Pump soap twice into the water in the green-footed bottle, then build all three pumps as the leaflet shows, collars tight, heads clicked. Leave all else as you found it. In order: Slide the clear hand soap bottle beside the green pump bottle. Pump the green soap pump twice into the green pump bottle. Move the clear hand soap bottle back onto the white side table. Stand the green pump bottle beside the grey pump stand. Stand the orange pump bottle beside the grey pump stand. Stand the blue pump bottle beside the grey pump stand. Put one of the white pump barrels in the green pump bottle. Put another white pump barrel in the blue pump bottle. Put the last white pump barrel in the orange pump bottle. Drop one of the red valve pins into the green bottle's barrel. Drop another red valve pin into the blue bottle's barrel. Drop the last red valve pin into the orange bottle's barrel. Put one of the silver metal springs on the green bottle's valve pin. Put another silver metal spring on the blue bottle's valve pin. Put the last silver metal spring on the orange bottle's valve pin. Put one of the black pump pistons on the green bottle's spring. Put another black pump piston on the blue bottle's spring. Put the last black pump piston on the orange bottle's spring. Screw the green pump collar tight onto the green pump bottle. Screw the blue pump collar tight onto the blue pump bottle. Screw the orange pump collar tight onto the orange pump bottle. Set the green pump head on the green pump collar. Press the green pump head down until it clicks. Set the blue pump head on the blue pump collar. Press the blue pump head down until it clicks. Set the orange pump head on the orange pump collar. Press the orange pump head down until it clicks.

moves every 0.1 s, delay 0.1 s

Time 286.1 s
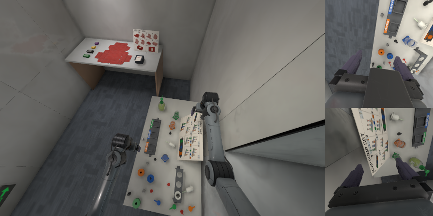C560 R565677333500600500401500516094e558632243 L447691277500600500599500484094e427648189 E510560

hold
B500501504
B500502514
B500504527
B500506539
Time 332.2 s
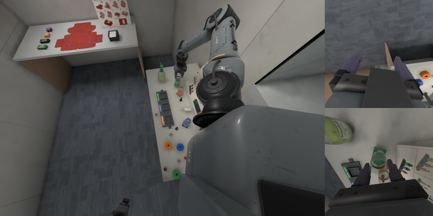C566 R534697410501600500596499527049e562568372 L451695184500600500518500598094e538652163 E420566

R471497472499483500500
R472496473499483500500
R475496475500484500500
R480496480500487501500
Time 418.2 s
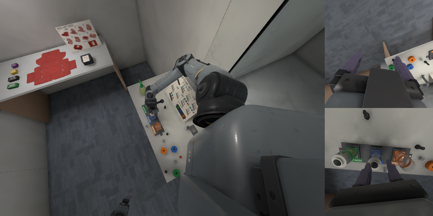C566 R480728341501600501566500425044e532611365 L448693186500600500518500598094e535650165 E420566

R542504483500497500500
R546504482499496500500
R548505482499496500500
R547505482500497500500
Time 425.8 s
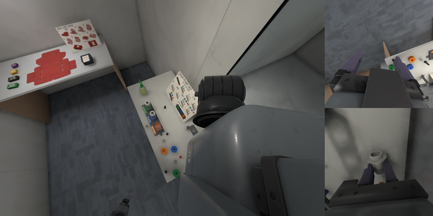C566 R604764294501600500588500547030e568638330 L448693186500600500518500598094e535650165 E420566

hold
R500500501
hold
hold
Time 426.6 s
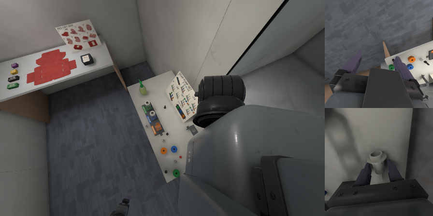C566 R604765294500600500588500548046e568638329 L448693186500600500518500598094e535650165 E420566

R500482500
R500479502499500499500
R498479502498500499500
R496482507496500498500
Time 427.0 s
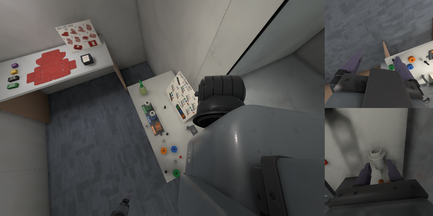C566 R604759294501600499588500548046e567635334 L448693186500600500518500598094e535650165 E420566

R495485511493500496500
R492489515490500495500
R490492516488500494500
R491493515489500494500
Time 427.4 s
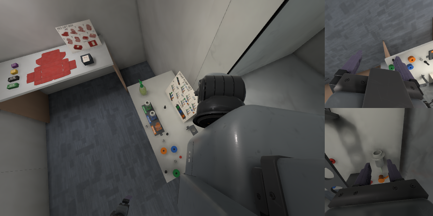C566 R602752298506599489588500548046e562628346 L448693186500600500518500598094e535650165 E420566

R494494513492501495500
R498498506
R499501500498500500500
hold
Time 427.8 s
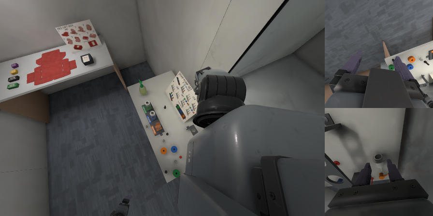C566 R599750304513597478588499547046e558623353 L448693186500600500518500598094e535650165 E420566

hold
hold
R499512501501500500496
R498522501
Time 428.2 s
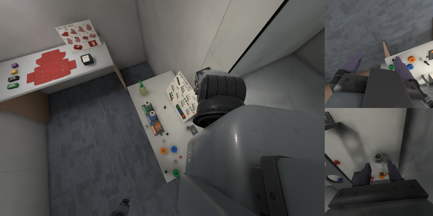C566 R599751303512596477588500547046e558625352 L448693186500600500518500598094e535650165 E420566

R498523498
R500519498
R501515498
R502512497500499500497
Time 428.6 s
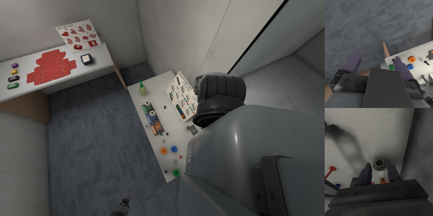C566 R599760303512597477588500547042e558629347 L448693186500600500518500598094e535650165 E420566

R502507498
hold
R500500500
R499500500500500499496
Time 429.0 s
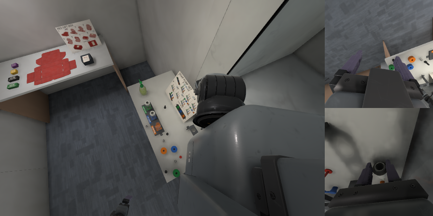C566 R599763302512597477588500548039e559632344 L448693186500600500518500598094e535650165 E420566

hold
R500500500500500500496
hold
R501500499500500500496
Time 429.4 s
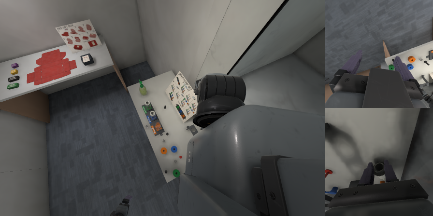C566 R599763302513596477588500548031e558632344 L448693186500600500518500598094e535650165 E420566

hold
hold
R499500500500500500496
hold
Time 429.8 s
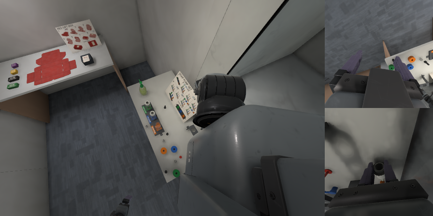C566 R599763302513596477588500548029e559632344 L448693186500600500518500598094e535650165 E420566

hold
hold
R500489500e496494509
R499476501e494486518
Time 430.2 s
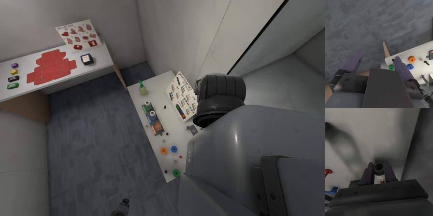C566 R599763302513596477588500548029e558632344 L448693186500600500518500598094e535650165 E420566

R493468504502497502500
R486464504504493503500
R478461505506490504500
R472461508507488506500
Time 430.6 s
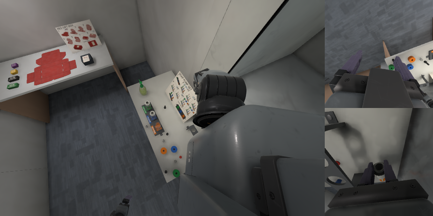C566 R594748303512598483584500554029e555620356 L448693186500600500518500598094e535650165 E420566

R469464509507486507500
R467468509507485508500
R466474509507485509500
R466479509507485509500
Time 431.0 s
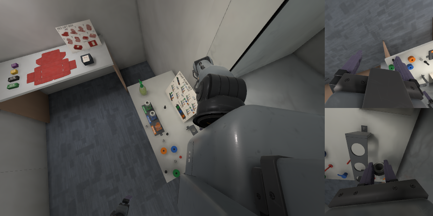C566 R581732307503600495571501571029e553611364 L448693186500600500518500598094e535650165 E420566

R466482508507485509500e502491505
R465485508507485510500
R466487509507484510500
R465488508506484510500
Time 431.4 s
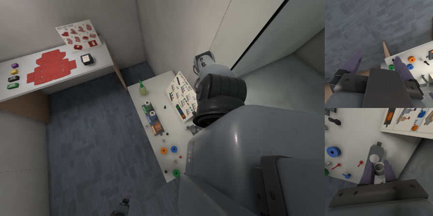C566 R567725311492600504555501584029e553608365 L448693186500600500518500598094e535650165 E420566

R465488507505485510500
R465489507505485510500
R465491507504485511500
R465492507503485511500
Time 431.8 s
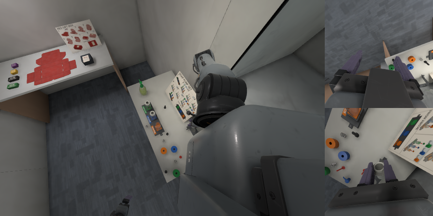C566 R552719314475597508533500594029e552606366 L448693186500600500518500598094e535650165 E420566

R464492506501485511500
R464492504499485512500
R465492504497485512500
R466492504497485511500
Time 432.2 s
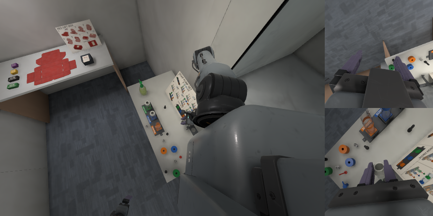C566 R536716317458590502510502599029e551603368 L448693186500600500518500598094e535650165 E420566

R465491505497485511500
R466491504496485511500
R467491504496485511500
R466491504497485511500
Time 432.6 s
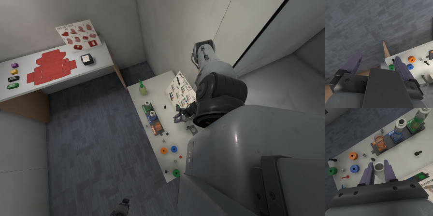C566 R520712319444582487486507599029e549596371 L448693186500600500518500598094e535650165 E420566

R466492504497485511500
R467491504497485511500
R467491504497485511500
R468491504497485511500e491497502
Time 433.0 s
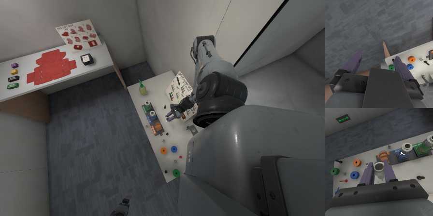C566 R503708320435569467460506591029e547591373 L448693186500600500518500598094e535650165 E420566

R468491504496486511500
R469491504496486511500
R476494503498488509500
R482497502499492506500
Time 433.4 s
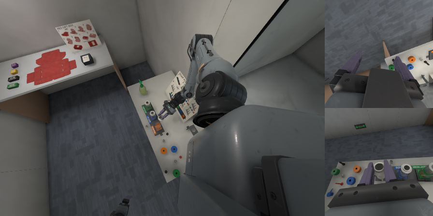C566 R491704322434557451442503581029e544591374 L448693186500600500518500598094e535650165 E420566

R490502501499496503500
R496505501499498502500
R499506501
R500504500
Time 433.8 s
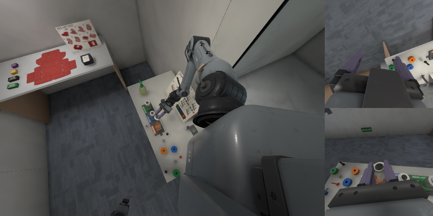C566 R486704323435552444435500576029e541593373 L448693186500600500518500598094e535650165 E420566

R500503499
hold
R500501500
hold
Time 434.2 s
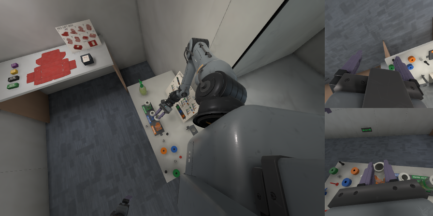C566 R486706323435551444435500576029e541595373 L448693186500600500518500598094e535650165 E420566

hold
R498501491501500500500
R497502482
R496505479501500501500
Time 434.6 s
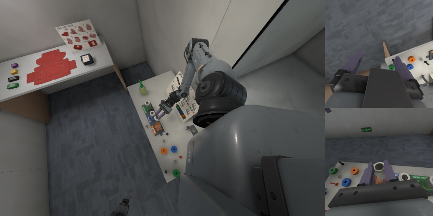C566 R486706321435552445435500576029e541595373 L448693186500600500518500598094e535650165 E420566

R498508482
R500514489501500501500
R501520496
R502526500
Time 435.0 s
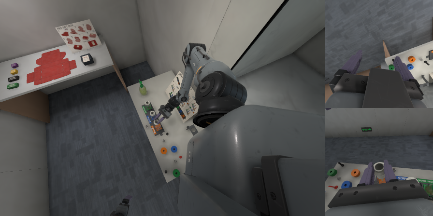C566 R485710314434552445435498576029e538600371 L448693186500600500518500598094e535650165 E420566

R503529502
R504528503
R504525503
R503522503
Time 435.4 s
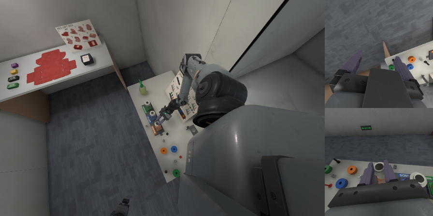C566 R486722314434551445435497576029e537611365 L448693186500600500518500598094e535650165 E420566

R502518502
R502512501
R501507501
R498504500
